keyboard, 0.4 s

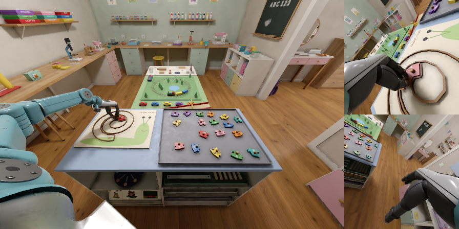R 521 176 -139, 0 100 0, 49 0 87, 96, tips 15 -12 123, 21 106 124, 4 106 125. L -370 491 562, 1 100 0, -50 0 -87, 5, tips 15 -35 125, 25 -56 126, 7 -54 126. Base. Head 29 41. Camera 528, 0 65 76, 100 0 0

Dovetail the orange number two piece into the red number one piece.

L> r7 z9 thumb 0 6 0 index 0 -7 0 middle 0 -8 0
